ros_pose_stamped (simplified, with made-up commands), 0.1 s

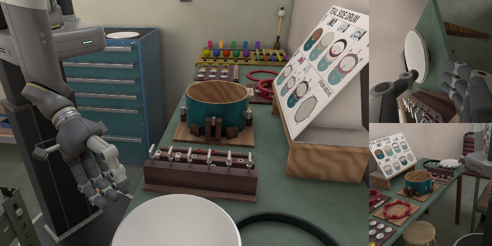R 537 -109 78, 81 1 -59, -59 -1 -81, 55, tips 0 -40 176, 30 38 178, 0 38 178, -30 38 178. Base. Camera 954 -342 468, -59 65 -47, 75 66 -2
pose: {position: {x: 0.5370, y: -0.1095, z: 0.0776}, orientation: {x: -0.635, y: 0.625, z: -0.318, w: 0.325}}
gripper: {position: 0.0550}
thumb: {thumb_x: 0.0000, thumb_y: -0.0402, thumb_z: 0.1757}
index: {index_x: 0.0303, index_y: 0.0381, index_z: 0.1776}
middle: {middle_x: 0.0000, middle_y: 0.0381, middle_z: 0.1776}
ring: {ring_x: -0.0303, ring_y: 0.0381, ring_z: 0.1776}
base: {forward: 0.0000, left: 0.0000, turn_left: 0.000}

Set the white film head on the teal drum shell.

pose: {position: {x: 0.5382, y: -0.1089, z: 0.0771}, orientation: {x: -0.636, y: 0.624, z: -0.318, w: 0.325}}
gripper: {position: 0.0523}
thumb: {thumb_x: 0.0000, thumb_y: -0.0377, thumb_z: 0.1758}
index: {index_x: 0.0303, index_y: 0.0342, index_z: 0.1777}
middle: {middle_x: 0.0000, middle_y: 0.0342, middle_z: 0.1777}
ring: {ring_x: -0.0303, ring_y: 0.0342, ring_z: 0.1777}
base: {forward: -0.0001, left: 0.0000, turn_left: 0.000}
